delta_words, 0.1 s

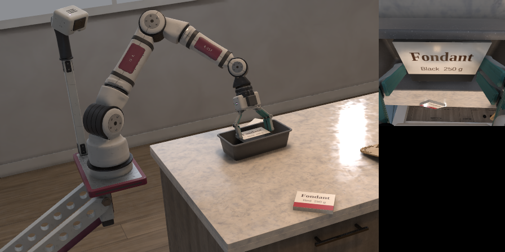R 173 771 1716, 17 90 -40, 91 1 42, 110. Camera 834, -3 39 92, 100 8 0

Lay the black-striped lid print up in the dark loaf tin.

R right 1 down 28 tipaway 0 close 2
